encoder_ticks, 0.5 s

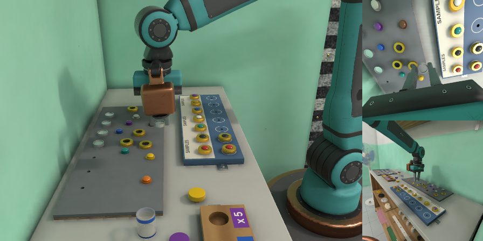R joints -24 -2 113 0 69 -76, 570 229 78, 0 0 -100, -98 -18 0, 26. Camera 401 948 414, 14 -90 -42, -99 -15 -2
1772,2028,3328,2047,2832,1179,26

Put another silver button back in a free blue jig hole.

1799,1879,3472,2047,2841,1154,0
